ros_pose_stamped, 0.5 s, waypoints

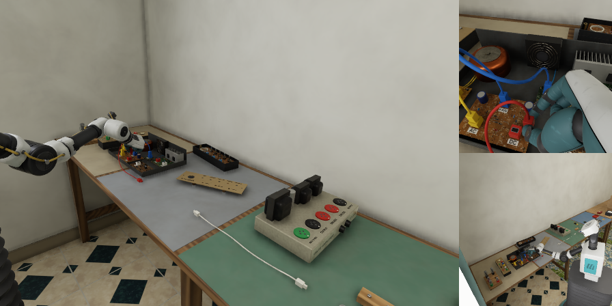R 727 -112 79, 27 54 -80, 89 -46 -1, 1, tips 16 35 124, 16 57 125, 7 45 63, -10 43 56, -22 42 51. Base. Camera -202 -930 522, 89 30 -35, 34 -94 5
pose: {position: {x: 0.7272, y: -0.1117, z: 0.0788}, orientation: {x: -0.810, y: -0.493, z: -0.268, w: 0.170}}
gripper: {position: 0.0007}
thumb: {thumb_x: 0.0158, thumb_y: 0.0353, thumb_z: 0.1237}
index: {index_x: 0.0164, index_y: 0.0568, index_z: 0.1254}
middle: {middle_x: 0.0068, middle_y: 0.0451, middle_z: 0.0629}
ring: {ring_x: -0.0100, ring_y: 0.0429, ring_z: 0.0558}
little: {little_x: -0.0218, little_y: 0.0419, little_z: 0.0505}
base: {forward: 0.0000, left: 0.0000, turn_left: 0.000}

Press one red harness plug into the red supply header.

pose: {position: {x: 0.7262, y: -0.1134, z: 0.0787}, orientation: {x: -0.810, y: -0.493, z: -0.268, w: 0.170}}
gripper: {position: 0.0004}
thumb: {thumb_x: 0.0173, thumb_y: 0.0476, thumb_z: 0.1196}
index: {index_x: 0.0186, index_y: 0.0423, index_z: 0.1196}
ring: {ring_x: -0.0101, ring_y: 0.0432, ring_z: 0.0557}
little: {little_x: -0.0210, little_y: 0.0411, little_z: 0.0512}
base: {forward: 0.0000, left: -0.0001, turn_left: 0.000}
